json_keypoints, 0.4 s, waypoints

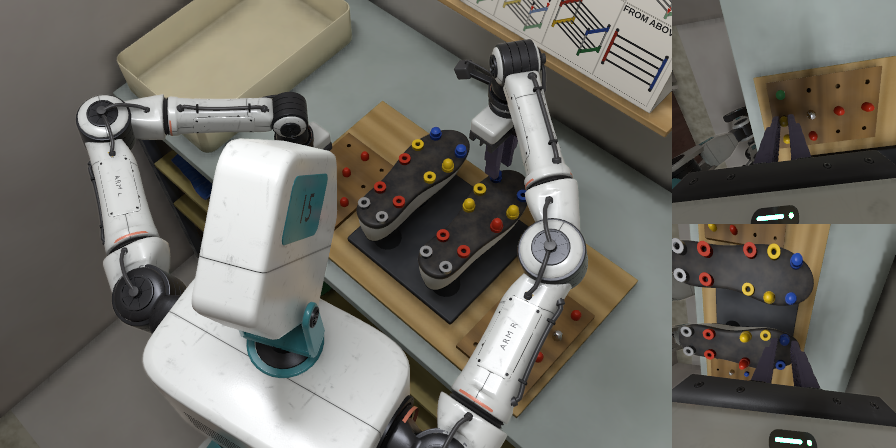R 587 -78 205, 0 0 -100, 97 -24 0, 25. L 440 249 58, 0 0 -100, 97 -24 0, 15. Base. Camera -190 -328 1344, 40 33 -85, 52 -85 -8
{"right": {"points": [587.5, -78.3, 325.0, 565.6, -72.7, 205.0, 609.1, -83.5, 204.9]}, "left": {"points": [440.2, 249.5, 177.9, 456.8, 245.2, 57.8, 422.5, 253.5, 58.0]}, "base": [0.0, 0.0, 0.000]}

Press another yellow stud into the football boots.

{"right": {"points": [501.7, -168.8, 342.5, 479.8, -163.1, 222.6, 523.3, -173.9, 222.5]}, "left": {"points": [455.6, 231.5, 309.6, 464.7, 229.1, 189.6, 445.3, 233.8, 189.7]}}
